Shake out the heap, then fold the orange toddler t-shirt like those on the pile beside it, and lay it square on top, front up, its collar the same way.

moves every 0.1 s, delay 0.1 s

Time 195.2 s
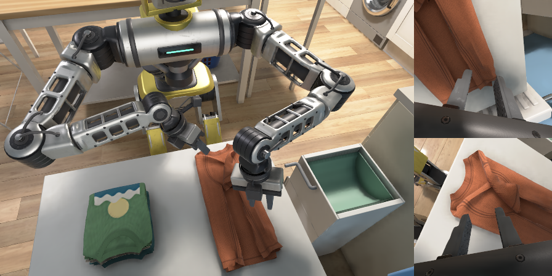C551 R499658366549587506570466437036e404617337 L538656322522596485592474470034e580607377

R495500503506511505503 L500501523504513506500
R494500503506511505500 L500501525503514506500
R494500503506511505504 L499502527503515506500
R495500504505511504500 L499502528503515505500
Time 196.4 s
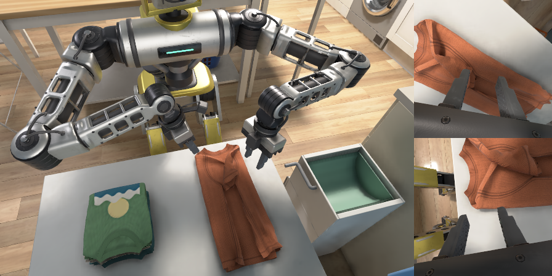C551 R492658369533594507536494407043e409617336 L536657357490599491557498418040e600610403

R497500502503507502500 L498501527500513504500
R498500502502506502500 L499501524499512504500
R498500501501504502500 L499501523499511504500
R499500501501502501500 L499501521499509503500
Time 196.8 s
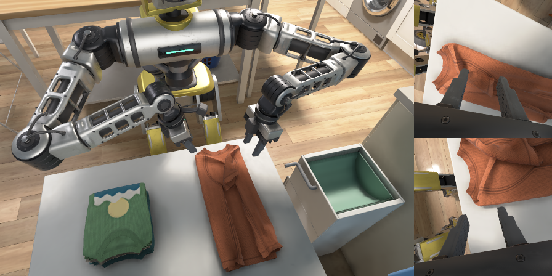C551 R490658370531595508527499404043e409617336 L535658368482598492539500408043e604609414

L499501517499508502500
L499501514500507502500
L499500510500505502500
L500500507500503501500
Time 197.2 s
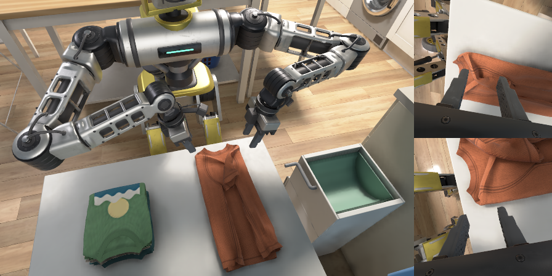C551 R490658371530595508525500403043e409617336 L535658376478597493528500404043e606608421

hold
L500501501500501500500
hold
hold
